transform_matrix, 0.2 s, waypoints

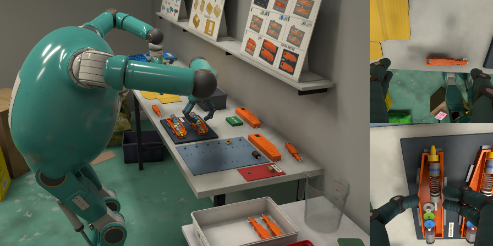R 467 -38 40, 1 -3 -100, -100 0 -1, 33, tips 0 -26 130, 12 24 131, -12 24 131. L 368 273 106, -1 0 -100, 0 -100 0, 126, tips 0 75 145, 12 -74 147, -12 -74 147. Base. Camera -22 -1415 661, 27 88 -39, 95 -30 -2
right matrix: 0.000 -1.000 0.015 0.467 -1.000 0.000 -0.027 -0.038 0.027 -0.015 -1.000 0.040; gripper: 0.033; thumb: 0.000 -0.026 0.130; index: 0.012 0.024 0.131; middle: -0.012 0.024 0.131
left matrix: 1.000 0.001 -0.007 0.368 0.001 -1.000 0.003 0.273 -0.007 -0.003 -1.000 0.106; gripper: 0.126; thumb: 0.000 0.075 0.145; index: 0.012 -0.074 0.147; middle: -0.012 -0.074 0.147
base: 0.000 0.000 0.000

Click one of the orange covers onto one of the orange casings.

right matrix: -0.002 -0.999 0.044 0.494 -0.998 0.000 -0.060 -0.075 0.060 -0.044 -0.997 0.056; gripper: 0.053; thumb: 0.000 -0.035 0.133; index: 0.012 0.034 0.134; middle: -0.012 0.034 0.134
